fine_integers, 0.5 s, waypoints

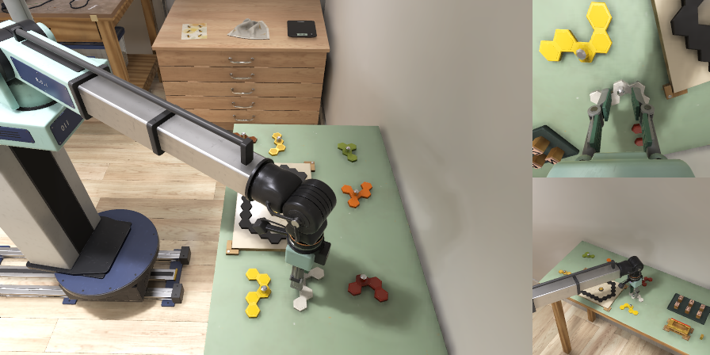R 833 -370 899, 0 0 -100, 25 97 0, 32. Base. Camera 826 -778 1606, -11 69 -72, 99 16 0
83314,-37047,89890,3953,31149,53,3193,0,0,0

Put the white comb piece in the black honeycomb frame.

83325,-37012,88491,3949,31143,48,3195,-17,-2,0
